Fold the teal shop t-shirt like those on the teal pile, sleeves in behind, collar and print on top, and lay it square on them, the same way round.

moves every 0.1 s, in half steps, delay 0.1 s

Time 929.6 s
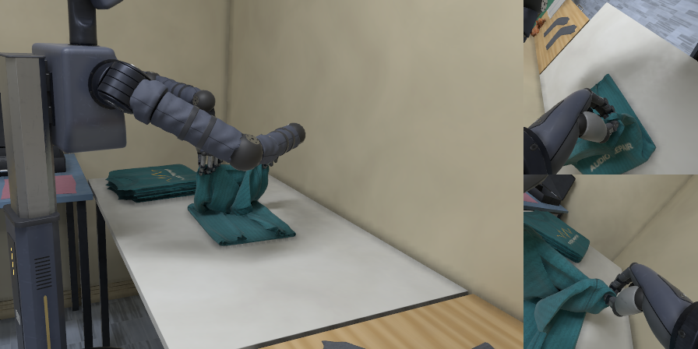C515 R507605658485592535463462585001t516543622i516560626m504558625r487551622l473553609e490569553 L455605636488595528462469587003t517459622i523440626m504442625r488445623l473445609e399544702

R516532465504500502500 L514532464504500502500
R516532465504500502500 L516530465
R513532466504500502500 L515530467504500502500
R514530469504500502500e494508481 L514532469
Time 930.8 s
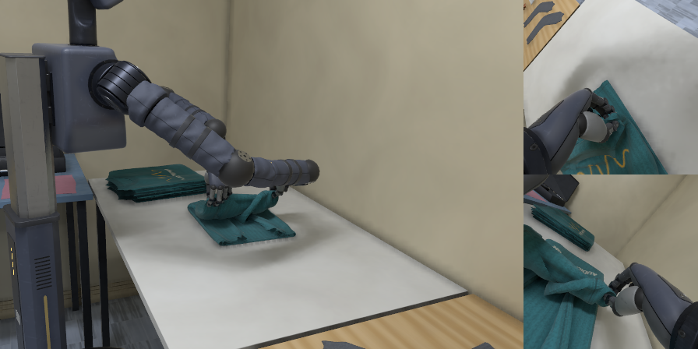C515 R516625638482589541465455582001t517544622i519560626m504558625r487551622l473553609e485577543 L464625616484592535463462585003t517459623i523440626m504442625r488445623l473446609e415555681

R509524478503500499500 L510524476e500546464
R509524478m501489495 L509524478502500501500e500542466
R509524478502500501500r500499500 L507522477502500501500e500538466
R509522478 L507522477502500501500e503526468
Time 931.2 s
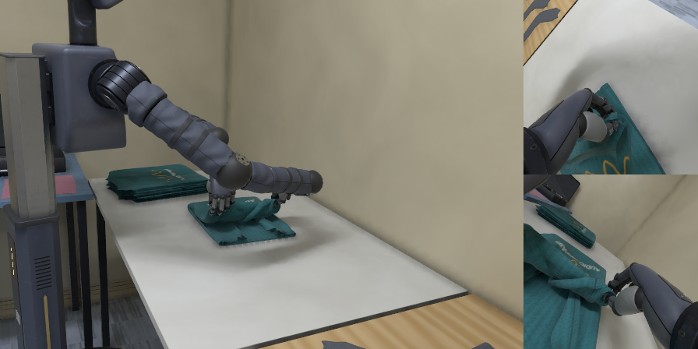C515 R518630633482588543465453581001t518544622i520560627m504558626r487551622l473553609e484579542 L466630611484592536463461584003t517459623i523440626m504442625r487445623l473446609e415564674

R508520480502500501500 L508520480503500499500e506514471
R507520481 L509520482503500499500e503514472
R506518483502500501500 L506518483502500501500e501518471
R506516483 L506516485e500518473
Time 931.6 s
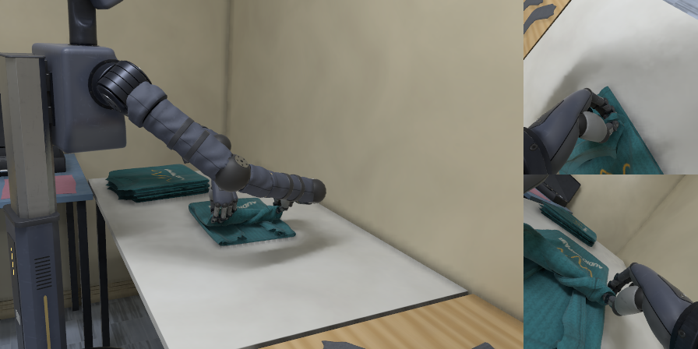C515 R520634629481588544465452580001t518544622i520560627m505558626r487550622l473553609e483580543 L468634607484591537463459584003t517459623i523440626m504442625r487445623l473446609e416568667

R507516486 L506514485e501516476
L505508491e498510486
R501502498
hold
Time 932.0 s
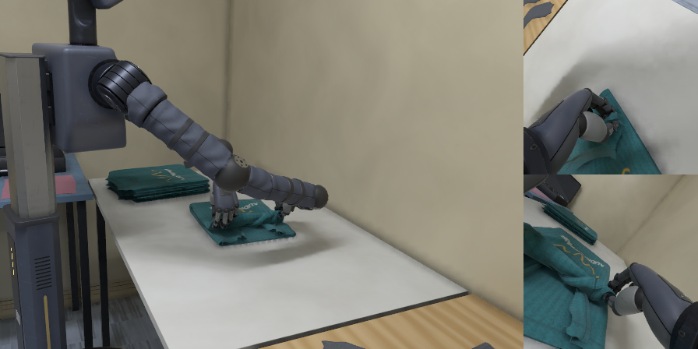C515 R521637627481587545465451580001t518544622i520560627m505558626r487550622l473553609e483580544 L469637604483591538464459583003t517459623i523440626m504442625r487445623l473446609e416572663

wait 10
L498500499
hold
hold
hold
L500500500
hold
hold
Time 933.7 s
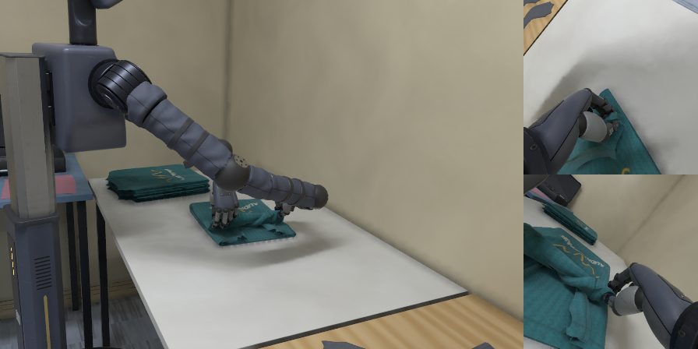C515 R521637627481587545465451580001t518544622i520560627m505558626r487550622l473553609e483580544 L469637604483591538464459584003t517459623i523440626m504442625r487445623l473446609e416572663

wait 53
R501502498 L502500496
R503502495498500499500 L502502492
R504502493496500498500 L503504490498500499500
R505502491496500498500 L504504488496500498500
R503504490496500498500 L505502487496500498500
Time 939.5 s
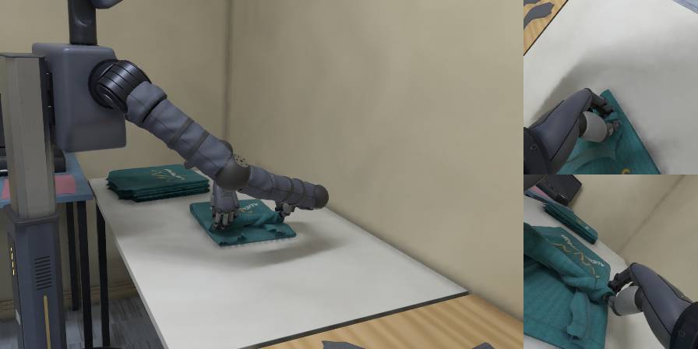C515 R521637626481588544465453581001t518544622i520560627m505558626r487550622l473553609e483580544 L470637603483591537463459584003t517459623i523440626m504442625r487445623l473446609e416572661

R506504489495500497500 L506502485496500498500
R506504489495500497500 L506504485496500498500
R506502489495500497500 L506504485496500498500
R504504488l500499500 L505504487496500498500
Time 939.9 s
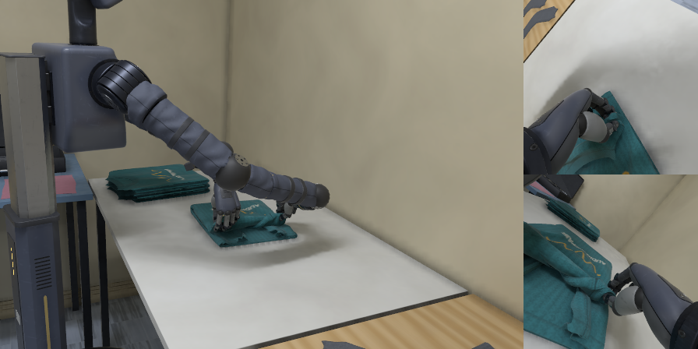C515 R522638624483590541464456582001t518544622i520560627m505558626r487550622l473553609e483579543 L471638600485592535463462585003t517459623i523440626m504442625r487445623l473446609e416573659

R505504491496500498500 L504504488496500498500
R504504493496500498500 L503504490496500498500
R503502495496500498500 L503502490
R502500496 L501500494498500499500
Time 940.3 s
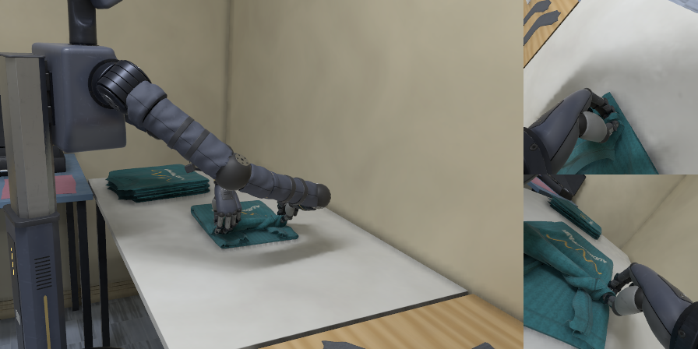C515 R523639621484591538464458583001t518543622i520560627m505558626r487550622l473552609e483579542 L472639597486594532463465586003t517459623i523440626m504442625r487445623l473446609e416574658

R501500498
L500500500
Rt501528485
hold
hold
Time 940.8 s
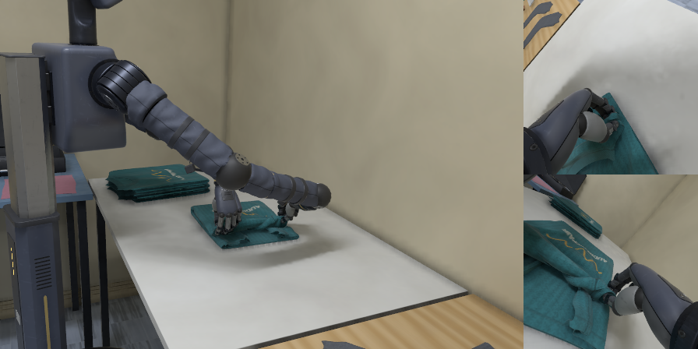C515 R524639621484591538464459584001t518544622i520560627m505558626r487550622l473552609e483579542 L472639597486594532462465586003t517459623i523440626m504442625r487445623l473446609e416574657

Ri499476490
hold
Rt500528485
Ri490481492
Rt501529484m500487494r500499500
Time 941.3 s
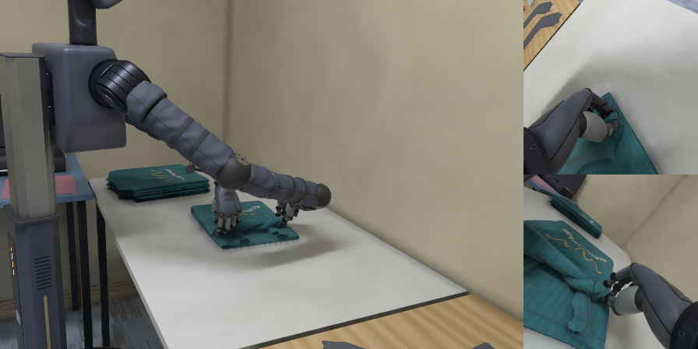C515 R524639621484591538464459584000t519543623i530555626m505559626r487550622l473552609e483579542 L472639597486594532462465586003t517459623i523440626m504442625r487445623l473446609e416574657

Ri493480491
Rt505528485i499477490
hold
hold
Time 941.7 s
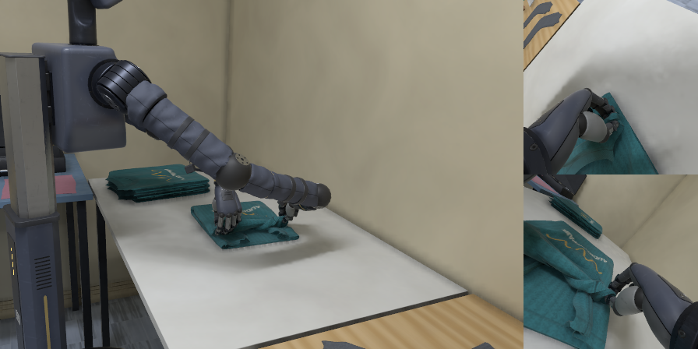C515 R524639621484591537464459584000t515544622i519559626m504558626r487550622l473552609e483579542 L472639597486594532462465586003t517459623i523440626m504442625r487445623l473446609e416574657

hold
Ri494479491l500499500
hold
R501500498498500499500t501519491i493487494m500493496r500505500l499505501 L501500498498500499500t501481491i498514494m500504498r500498499l499496501
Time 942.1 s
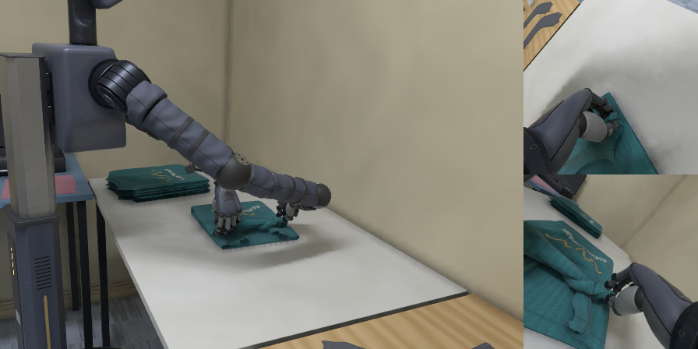C515 R524639621484591538464459584000t517543623i528555626m504558626r487549622l473552609e483579542 L472639597486594532462465586003t517459623i523440626m504442625r487445623l473446609e416574657

R501498498495500497500t499497499i493503498m500505498r500517501l498515501 L501498498495500497500t499502499i498499498m500494500r500493499l499488501
R502498496492500498500t499479502i494515500m500514499r500521501l500522500 L502498496493500496500t498519502i499488500m500486501r500482499l500482500
R502496496490500497500t501475502i498517500m501514500r501513500 L500498496495500497500t498522502i499486500m500486500r501485499l500487500
R502496496493500496500t500478501i498516500m500511500r501509499l502508499 L501498498495500497500t499520501i500488500m500490500r501490500l501491499
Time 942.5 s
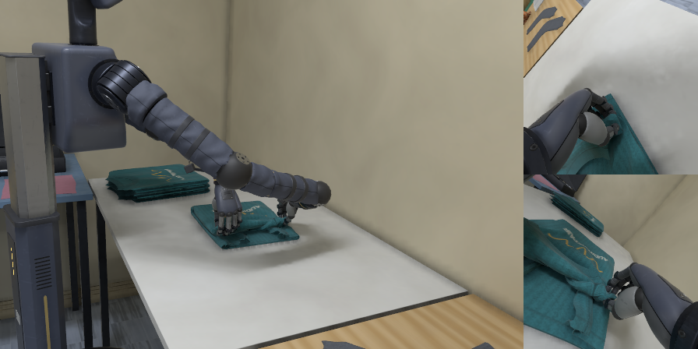C515 R524639620485593534463463585020t515531624i522565625m504568625r487568623l472570610e484578541 L473639596488595528462469587023t515470624i521433625m504432625r487432622l472431610e415574658

R502498496493500496500t500492500i499507500m500504500r500506499l501504499 L501498498493500496500t500508500i500495500m500496500r500496500l500495500
R499498497493500496500t500499500i500501500 L502498496492500498500t500501500i500499500m500499500
R501496498493500496500m500499500 L500498496494500499500i500501500l500498500
R502498496492500498500 L501498498495500497500
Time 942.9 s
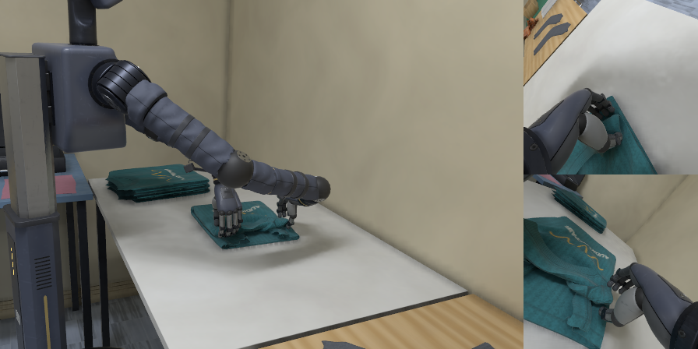C515 R524638619488595529462469587042t515518624i521575625m504575625r487575622l473576609e485577540 L473638595490597524461474589042t515482624i521425625m504425625r487426622l472424610e414576660

R502498496492500498500 L502496496495500497500
R499498497493500496500 L502496496493500496500
R501496498493500496500 L502498496493500496500
R502496496493500496500 L501498498495500497500
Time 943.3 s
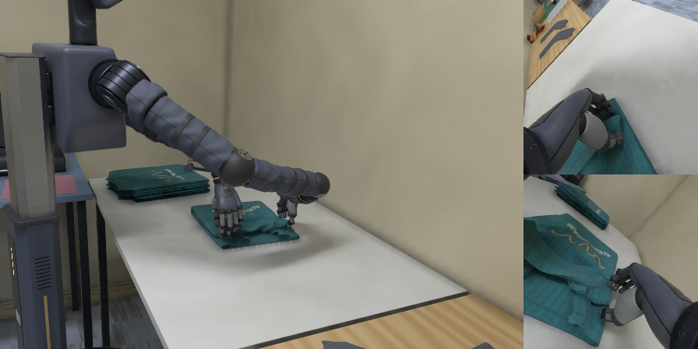C515 R525638618490597523462475589040t515519624i521575625m504574625r487575622l473576609e485575539 L474638594492598519461479590041t515481624i521426625m504425625r487425622l472423609e413576661

R501496498493500496500 L500496496494500499500
R500492496490500497500 L500490496490500497500
R502484496487500495500e512478490 L502482496489500494500
R502476496486500493500 L501474498488500494500
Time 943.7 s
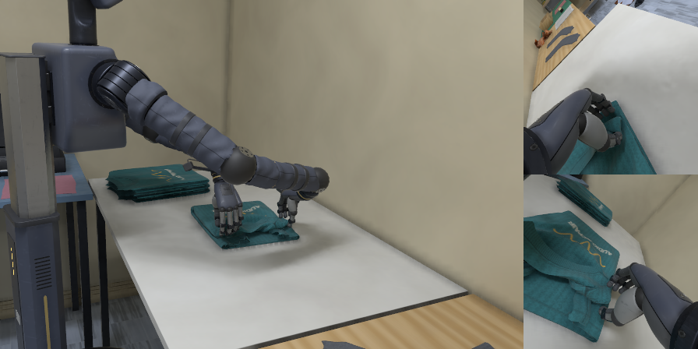C515 R525637617492598517461482590040t515519624i521574625m504574625r487575622l473576609e486574538 L474636593494599514461485591041t515481624i521426625m504425625r487425622l472423609e412578662

R501470498486500493500 L501468498485500494500
R499464497485500494500 L500462500487500495500e499486529
R499458502487500495500 L500458500489500494500e506470532
R502456505490500497500 L500456504493496496500e504472531
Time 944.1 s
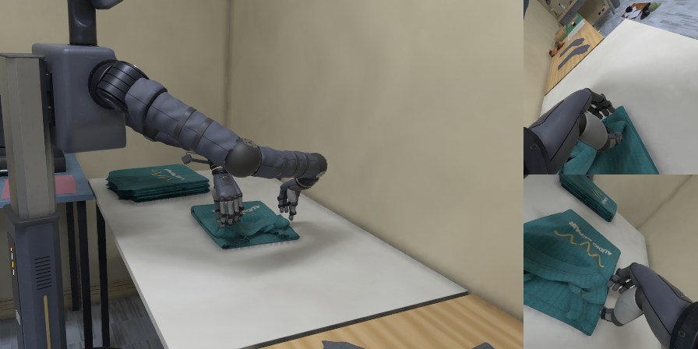C515 R526630617497600506461493592040t515519624i521574625m504574625r487575622l473576609e489568535 L474629592498600504460495592041t515481624i521426625m504425625r487425622l472423609e410577667

R502456510493504496500 L497456510495492497500
R502456514495506497500 L494456515496490498500
R504456518496506498500 L495458518498488499500e500474531
R504460518497506501500 L497464519497488501500e504464531
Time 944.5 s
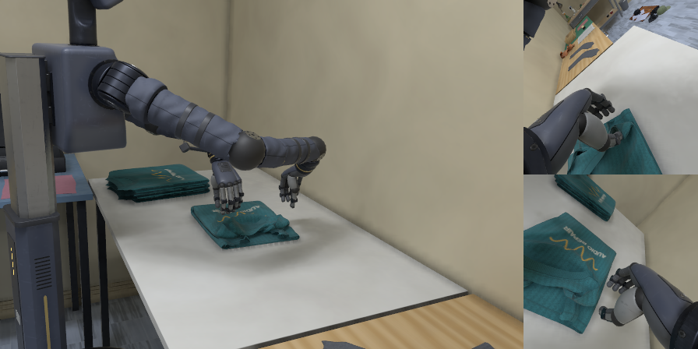C515 R526621619500600501463499593040t515519624i521574625m504574625r487575622l473576609e491564535 L474620594501600501455500589041t515481624i521426625m504425625r487425622l472423609e410573673

R503468515498506499500 L498472517499490502500e502470526
R502482510500504500500 L497484510500494500500
R501492503500502500500
R500498500
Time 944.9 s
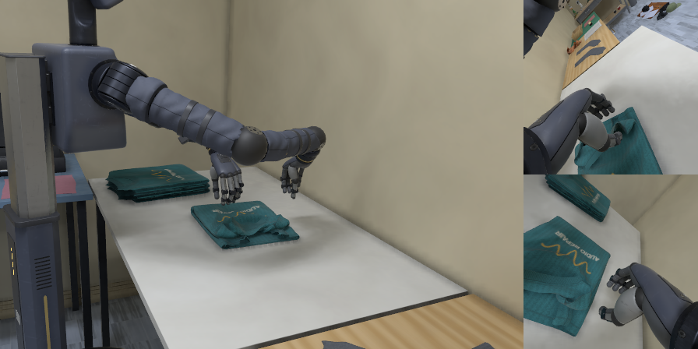C515 R527615621500600500467500594040t515519624i521574625m504574625r487575622l473576609e492561536 L473615597500600500449500586041t515481624i521426625m504425625r487425622l472423609e411567679

hold
hold
hold
R499500502t500503500i500497500m500498500r500498500l500498500 L499500502500494500500t500498500i500502500m500503500r500502500l500502500
R498502504t500505500m500499500 L497500505500486500500t501495500m500501500
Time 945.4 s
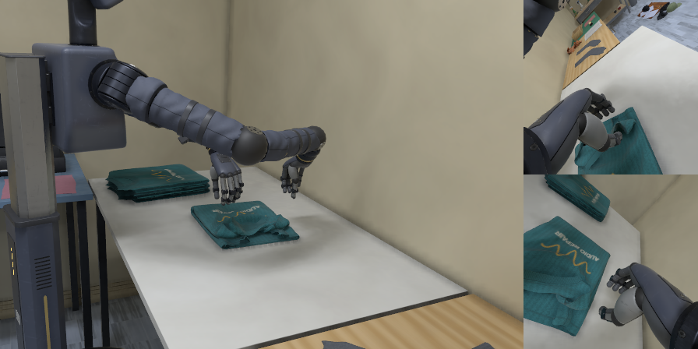C515 R527615621500600500467500594040t515519624i521574625m504574625r487575622l473576609e492561536 L473615597500600500449500586040t515481624i521426625m504425625r487425622l472423609e411567679

R498502504500502500500t500502500i500498500m500499500r500498500 L498502508500482500500t500498500m500502500
R498502504t500506499i500497499m500498500 L498502508500482500500t500494499i500503500
R496502503t499499500i500501500m500499500 L498502508500482500500t500501500i500501500
R496502503i500501500 L496502507502480501500
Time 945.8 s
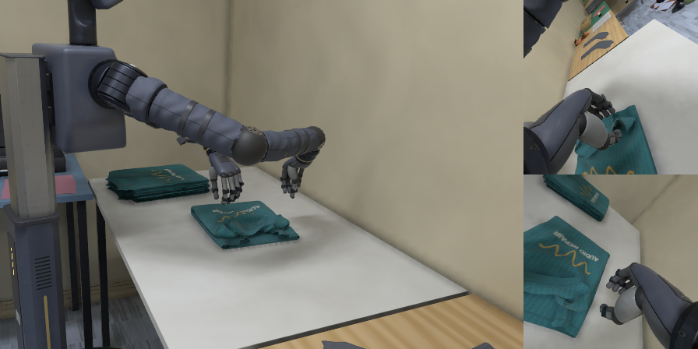C515 R527615622500600500468500595032t516524624i521570625m504572625r487573622l473574609e492561537 L473615599500600500439500579033t515476624i521429625m504428625r487427622l472425609e409568680

R497502505498502499500 L496502507502478501500i500499500
R497502505 L496502507500476500500
R497502505 L497502510500476500500
R497502505500502500500 L497502510500474500500
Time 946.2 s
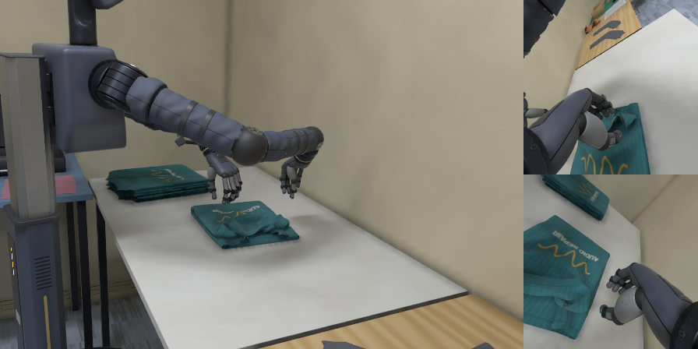C515 R526616623500600499468501595035t515522624i521572625m504572625r487573622l473574609e492561537 L472616600500600500426500567035t515478624i521428625m504428625r487427622l472425609e407570681

R497502505 L497504510502474501500
R495502504500502500500 L497504510502472501500
R497504505 L496504512500470500500
R497504505498502499500 L496504512500470500500e494510499
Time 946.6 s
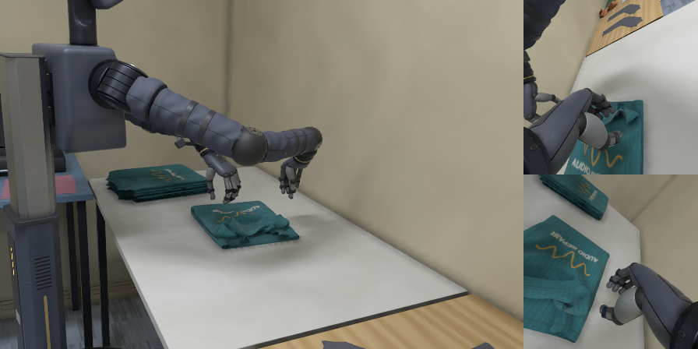C515 R526617624500600499470501595035t515522624i521572625m504572625r487573622l473574609e492562537 L472616603499600501414499551035t515478624i521428625m504428625r487427622l472425609e406573681

R497504505 L496502512501470503500
R497502505500502500500 L496502512501470503500
R497502505500502500500 L494504511500468500500
R495502506498502499500 L494504511500466500500
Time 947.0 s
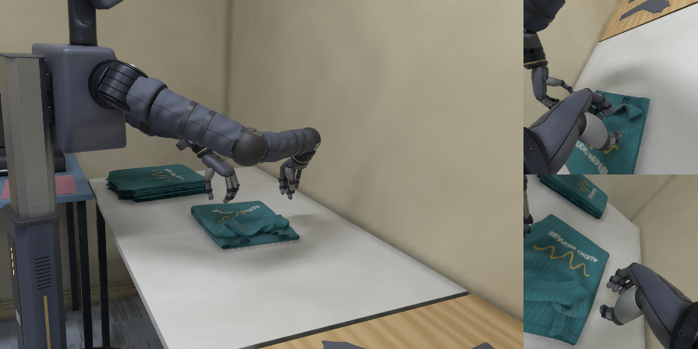C515 R525617625500600499471501596035t515522624i521572625m504572625r487573622l473574609e492562538 L471617605498600501405498530035t515478624i521428625m504428625r487427622l472425609e404575680

R495504506498502499500 L495504513502466501500
R496504507500504500500 L495504513502466501500
R496504507 L495504513500466500500
R496502507500502500500 L496504512499464502500
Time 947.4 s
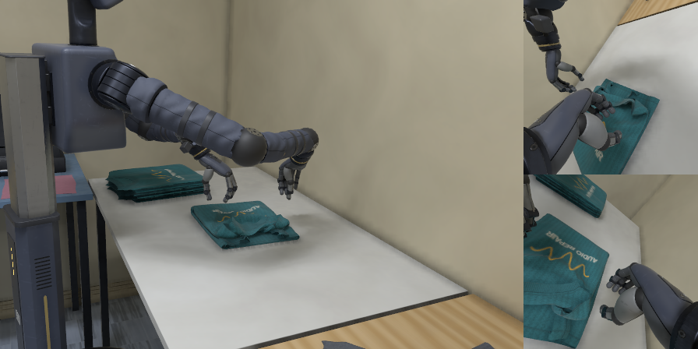C515 R524618627500600498473502596035t515522624i521572625m504572625r487573622l473574609e492562539 L470618608498600500400498505035t515478624i521428625m504428625r487427622l472425609e403579677

R496504507498502499500 L495504513501464503500
R496504507498502499500 L495504513502464501500e504506484
R496502507 L495504513500464500500e510494489
R496502507500502500500 L497504514500464500500e514488494
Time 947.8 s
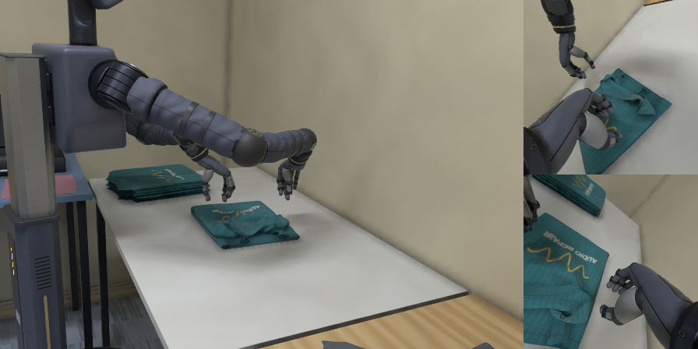C515 R524619628501600497474503597035t515522624i521572625m504572625r487573622l473574609e492563540 L469619611497600499402497479035t515478624i521428625m504428625r487427622l472425609e403582674

R496504507500504500500 L497504514499464502500e513496489
R496504507 L495504513499464502500e506504483
R496504507498502499500 L495502513499464502500e508498484
R497504505 L495504513502464501500e514490487
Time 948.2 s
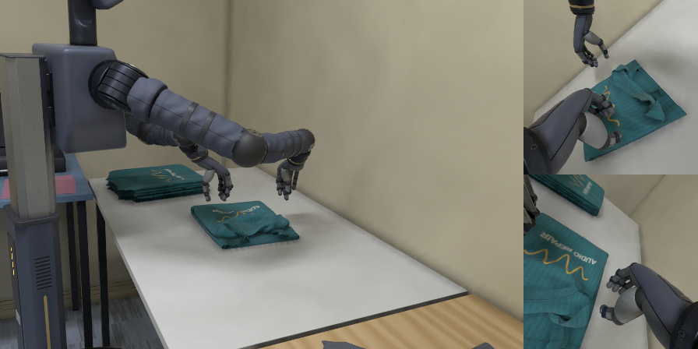C515 R523620630501600497476503597035t515522624i521572625m504572625r487573622l473574609e492563540 L468620614497600498412496453035t515478624i521428625m504428625r487427622l472425609e405581672

R496504507498502499500 L495504513502464501500e514494487
R496504507 L495504513499464502500e513494489
R495504506500502500500 L495504513499464502500e512492490
R495502506500504500500 L495502513500466500500e511494488
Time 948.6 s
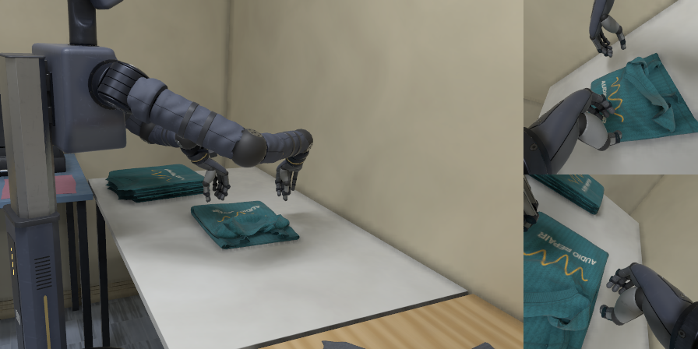C515 R522621631501600496477504597035t515522624i521572625m504572625r487573622l473574609e492563542 L468621616497600496427495431035t515478624i521428625m504428625r487427622l472425609e407580669

R495504506 L495504513500466500500e510494489
R496502507498502499500 L495504513499466502500e512490490
R499504506 L496504512499468502500e513486493
R499504506500502500500 L496502512500468500500e513486493
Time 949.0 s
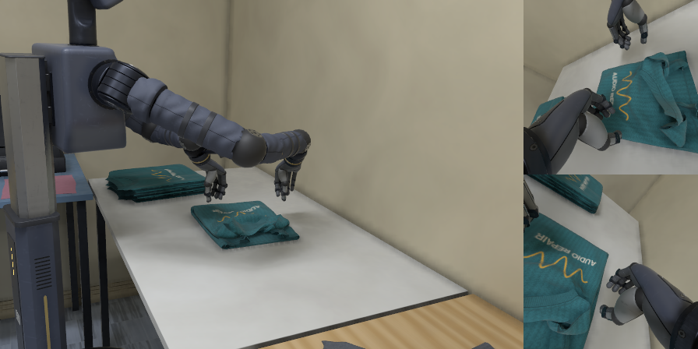C515 R521621632501600495479505598035t515522624i521572625m504572625r487573622l473574609e492564542 L467621619497600495447495415035t515478624i521428625m504428625r487427622l472425609e409578667

R497504505500502500500 L496502512500468500500e508492493
R495502504500502500500 L496502512499470502500e512486495
R495502504500502500500 L496504512499470502500e518474500
R497502505498502499500 L496502512500472500500e521468504
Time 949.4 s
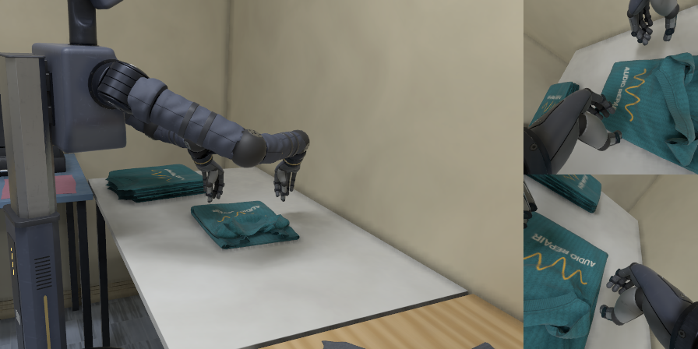C515 R521622633501600495481505598035t515522624i521572625m504572625r487573622l473574609e492564543 L466622621498600494468494406035t515478624i521428625m504428625r487427622l472425609e412576666

R497504505498502499500 L496502512500474500500e517470502
R497502505 L497502510500474500500e513474500
R495502504499502502500 L497502510498474499500e512480499
R495502504 L496502507497476501500e509484500
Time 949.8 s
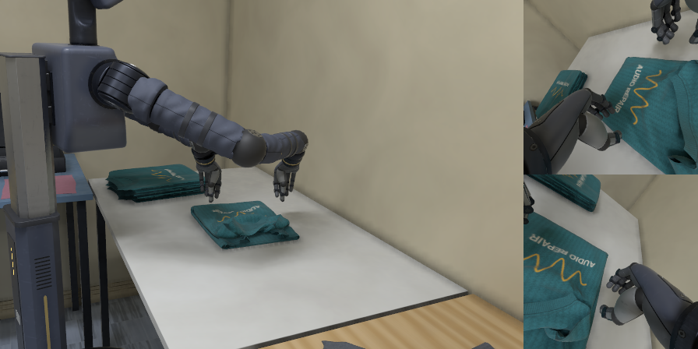C515 R520623634501600494482506598035t515522624i521572625m504572625r487573622l473574609e492564544 L465623624500600494487494401035t515478624i521428625m504428625r487427622l472425609e415570666

R497502505500502500500 L498502508499478502500e506486501
L498502508500480500500e507488499
R498502504 L496502507500480500500e504490500
R498502504498502499500 L496500507500482500500e504490500
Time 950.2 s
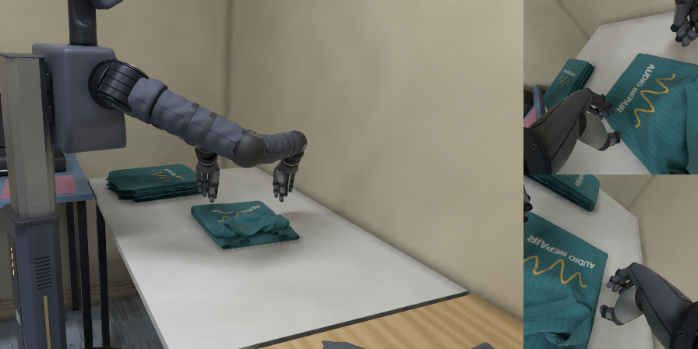C515 R520623635501600494483506598035t515522624i521572625m504572625r487573622l473574609e492565544 L465623625501600493504493400035t515478624i521428625m504428625r487427622l472425609e417567666

R498502504 L496502507500482500500e504490500
R498502504 L497502505500484500500e503494499
L498500504
hold
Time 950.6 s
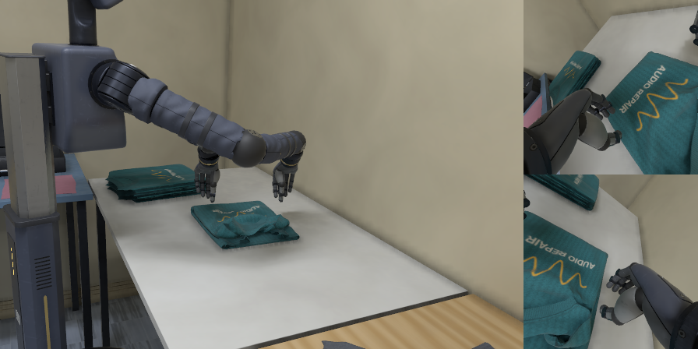C515 R519624636501600493484507598035t515522624i521572625m504572625r487573622l473574609e492565545 L464624627502600493516493401035t515478624i521428625m504428625r487427622l472425609e418565666

L500500500
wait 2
B500500510
B500500527
R498498504 L498500504 B500500546
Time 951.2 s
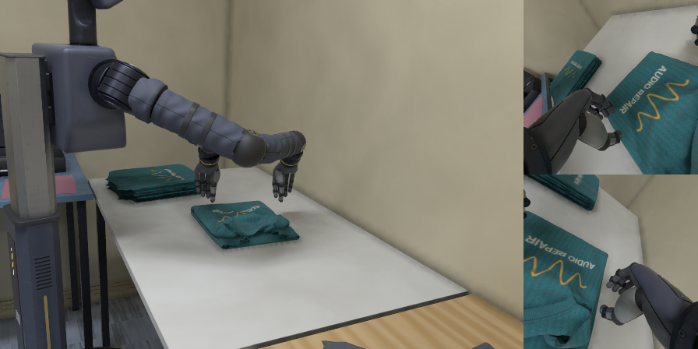C515 R519624637501600493483507598035t515522624i521572625m504572625r487573622l473574609e492565546 L464624627501600493516493402035t515478624i521428625m504428625r487427622l472425609e418565666

R496498507 B500500558
B500500562
R496500503 B500500557
L499500497500498500500 B500500544
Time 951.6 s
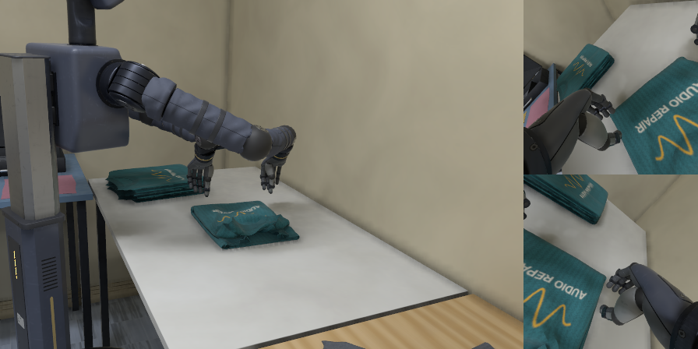C515 R509624660502600493468507595035t515522624i521572625m504572625r487573622l473574609e496565566 L456624642502600494531493405035t515478624i521428625m504428625r487427622l472425609e404565673

R502500496 B500500526
R505500496 L502500496500500500500
R505500496
hold
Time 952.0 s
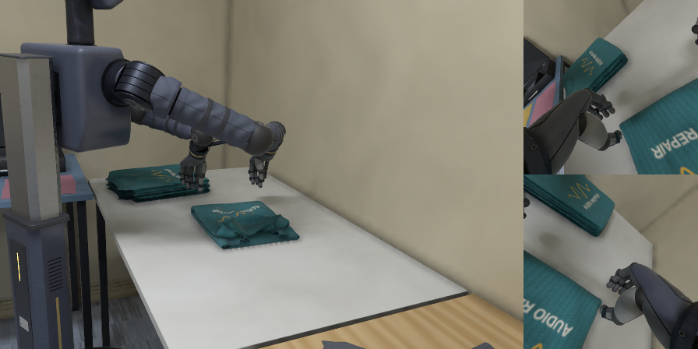C515 R501624673503600493460507591035t515522624i521572625m504572625r487573622l473574609e498565578 L450624650503600494541493409035t515478624i521428625m504428625r487427622l472425609e396565676

L501498498
hold
hold
hold
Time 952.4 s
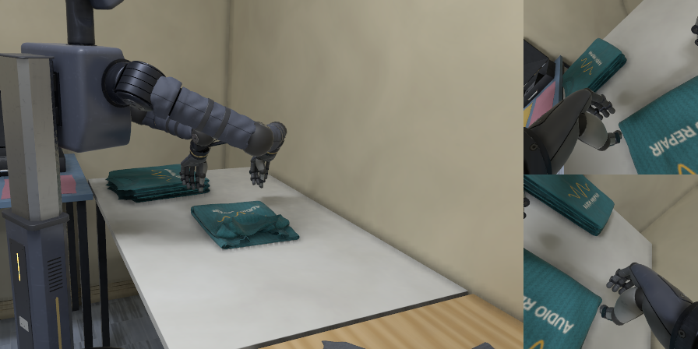C515 R502624672503600494460507591035t515522624i521572625m504572625r487573622l473574609e498565577 L451624649503600494540493409035t515478624i521428625m504428625r487427622l472425609e396565676

hold
R500504500498500499500t500499500i500501500m500502500r500501500l500502500 L499504502498500499500t500501500i500498500m500499500r500499500l500499500
R499510502 L498510504
R498514504496500498500t500499500r500501500l500501500 L497516505496500498500t500501500i500499500
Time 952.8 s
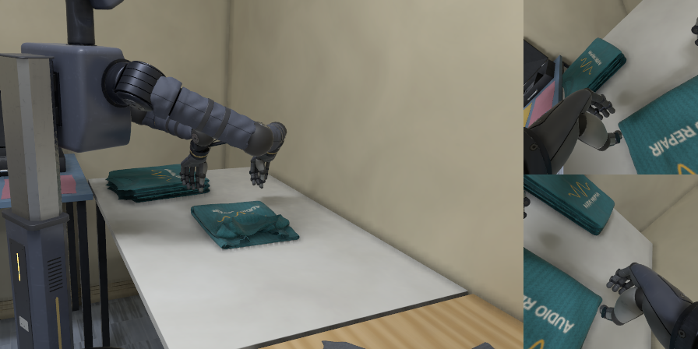C515 R502624672503600493460508591036t515521624i521572625m504573625r487573622l473575609e498565577 L451624649504600493540492409037t515479624i521427625m504428625r487427622l472425609e396565676

R495518504496500498500 L496518507496502498500
R495520504496502498500 L496520507496502500500
R498522504495502497500 L497522505494500499500
R499524502 L497524505
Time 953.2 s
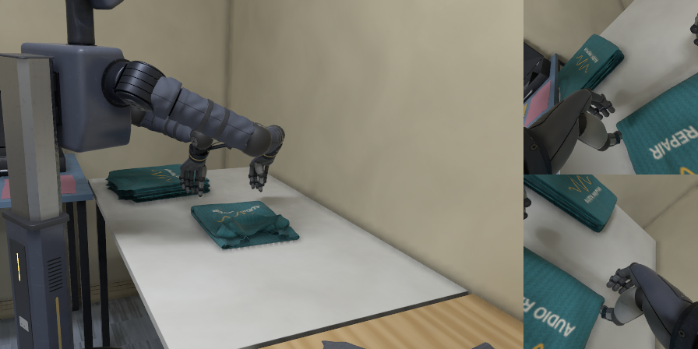C515 R502628673504599490461511591038t515521624i521573625m504574625r487574622l473576609e497566579 L450628651504599490539489409038t515479624i521427625m504427625r487426622l472424609e394567677

R498526504496500498500 L497526505496500498500
R499528502 L496528503
R499526502498500499500 L499528502498502499500
R500526500 L499528502e490524493
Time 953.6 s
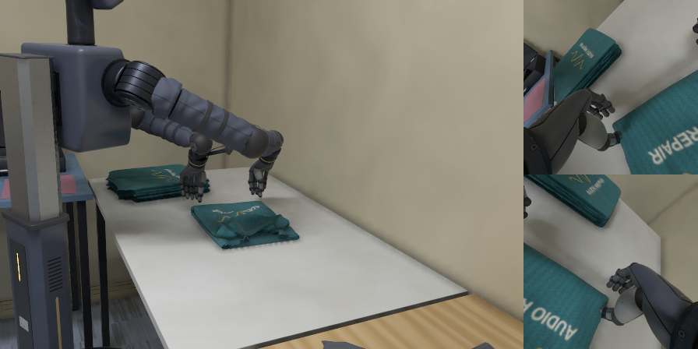C515 R502634673505599488461513591038t515521624i521573625m504574625r487574622l473576609e495568582 L450634651505599488539487409038t515479624i521427625m504427625r487426622l472424609e392570678

R500526500 L500528500e488528489
R500526500 L498526499e490526488
R500524500 L500522500e492520489
R498522499 L500520500e492520489
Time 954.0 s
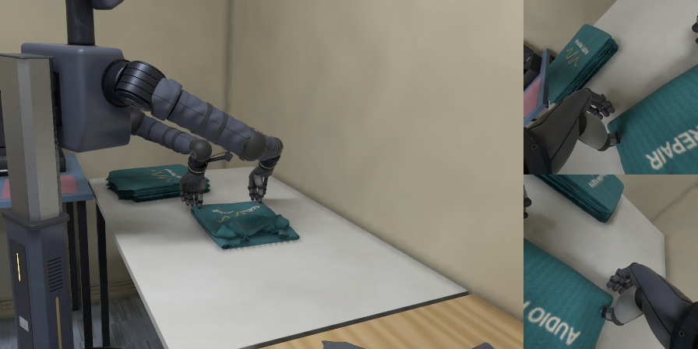C515 R502640673505599487461514591038t515521624i521573625m504574625r487574622l473576609e494570583 L450640651505599487538486409038t515479624i521427625m504427625r487426622l472424609e390574675

R500516500 L501518498e492516489
R500510500
hold
L499500502
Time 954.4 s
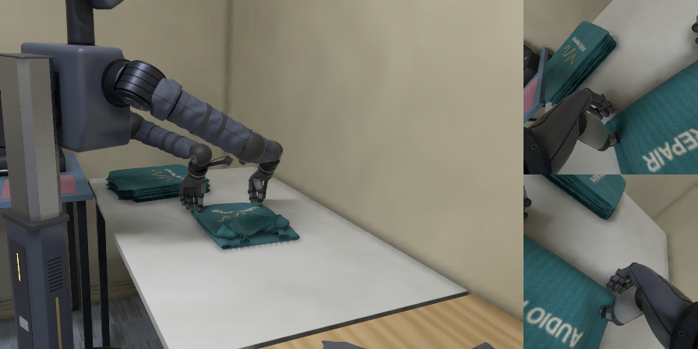C515 R502643673505599487461514591038t515521624i521573625m504574625r487574622l473576609e492571584 L450643651505599487538486409038t515479624i521427625m504427625r487426622l472424609e389578673

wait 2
Rt500499500
hold
R498504499 L500502500
R498506499 L500504500
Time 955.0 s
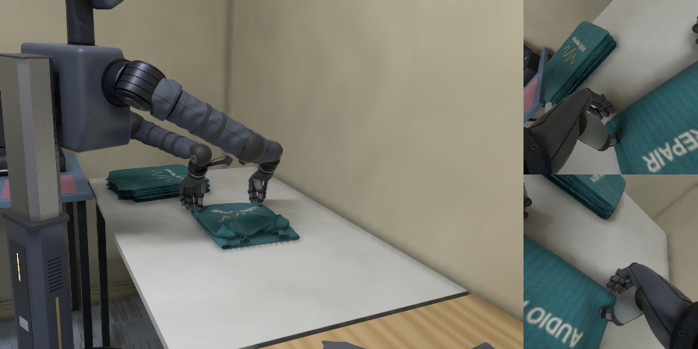C515 R502643673506599487461514591038t515520624i521573625m504574625r487574622l473576609e492571584 L450643651505599487538486409038t515479624i521427625m504427625r487426622l472424609e389578673

R500508500 L499504497
R501508498
L500502500
L500504500
